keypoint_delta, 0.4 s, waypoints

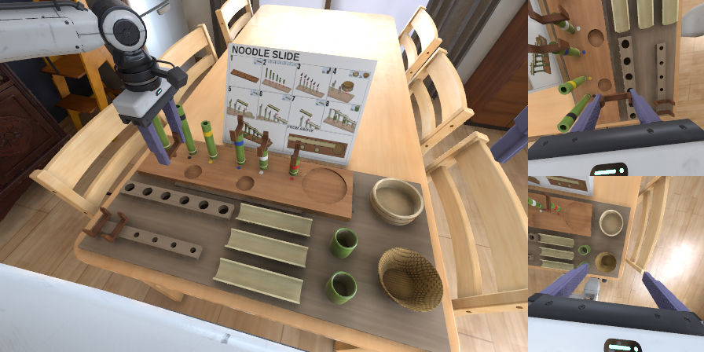R 359 205 184, 0 100 0, 97 0 -24, 128. L -218 399 395, 0 100 -1, -25 -1 -97, 65. Base. Head 14 52. Camera 1278, 0 79 62, 100 0 0

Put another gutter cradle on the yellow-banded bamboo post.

R500500500500500500500501500 L546464574501501510497500491 B500500500 E501499
